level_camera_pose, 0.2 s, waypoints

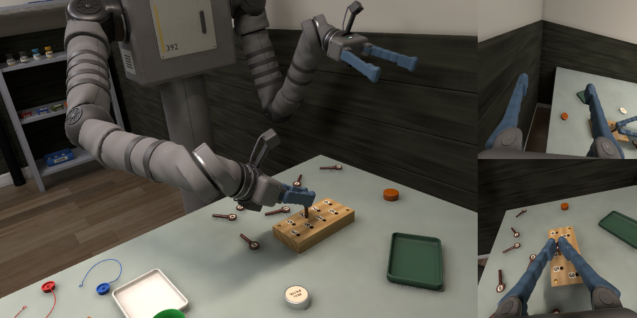R 86 415 691, 70 54 47, 56 0 -83, 5. L 327 221 887, 55 28 -79, -81 -4 -58, 124. Camera 1274, -5 41 91, 99 12 0
R522604423570554547556500417005 L582555472555528421419496442124

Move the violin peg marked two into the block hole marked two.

R521607423575554537545500410000
